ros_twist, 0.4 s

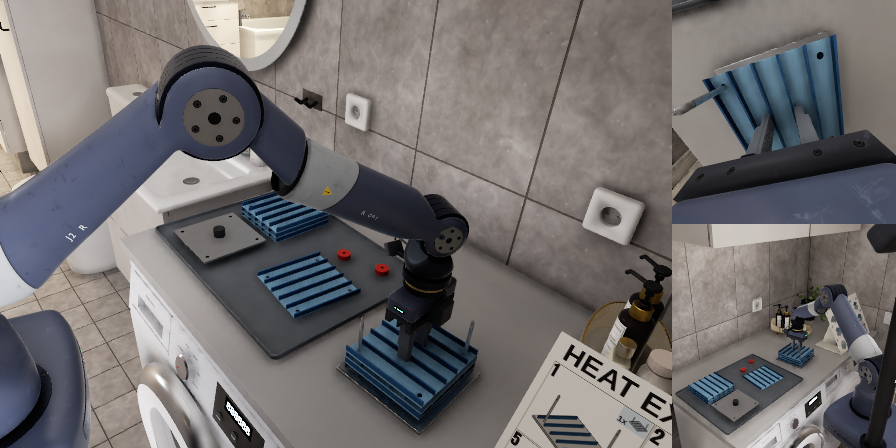R 641 -111 58, -1 0 -100, 95 30 0, 32. Base. Camera 239 -547 618, 42 75 -51, 88 -47 5

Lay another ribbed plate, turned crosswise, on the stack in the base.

twist: {linear: {x: 0.000, y: -0.002, z: -0.002}, angular: {x: 0.01, y: 0.00, z: 0.00}}
gripper: {position: 0.048}
cmd_vel: {linear: {x: 0.000, y: 0.000}, angular: {z: 0.000}}
